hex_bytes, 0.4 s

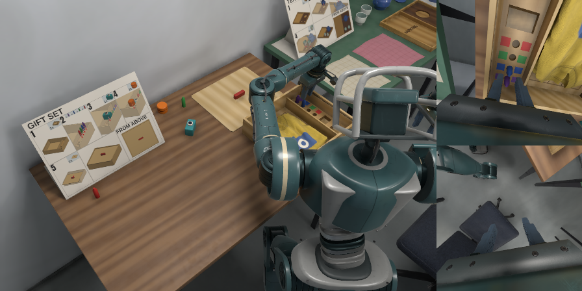R 715 995 914, 1 100 1, -25 0 97, 55. L 368 1078 1185, -6 100 8, -77 0 -64, 26. Base. Camera 1172, 0 76 64, 100 -1 0

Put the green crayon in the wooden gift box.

80080080080080080080F7E18006D4800800800C37800800800
